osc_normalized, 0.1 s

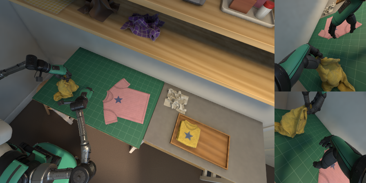R 601 -237 139, 12 6 -99, 90 41 14, 70, tips 15 4 124, 21 89 125, 4 89 125, -12 89 122, -27 89 109. L 637 -67 195, 0 -1 -100, -71 71 0, 0, tips 11 -55 118, 24 -54 124, 4 -63 128, -12 -52 122, -28 -54 109. Base. Camera 325 -625 1007, 48 9 -87, 39 -91 12

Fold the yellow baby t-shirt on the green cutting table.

[-0.008, -0.009, 0.004, 0.002, -0.010, 0.010, -0.46, 0.000, 0.000, 0.000, 0.000, 0.000, 0.000, 0.000, 0.000, 0.000, 0.000, 0.000, 0.000, 0.000, 0.000, 0.000, 0.000, -0.003, 0.026, -0.004, -0.005, 0.000, 1.00, 0.000, 0.000, 0.000, 0.000, 0.000, 0.000, 0.000, 0.000, 0.000, 0.000, 0.000, 0.000, 0.000, 0.000, 0.000, 0.000, 0.000, 0.000]
